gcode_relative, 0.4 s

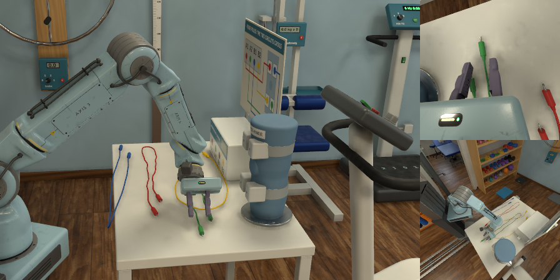R 304 -395 39, -66 -30 -69, -41 91 0, 32. Base. Camera -817 -719 673, 91 23 -35, 26 -96 4

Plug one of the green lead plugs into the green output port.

G91 G1 X-17.8 Y-13.8 Z-14.2 A0.0 B0.0 C0.7 S32.0
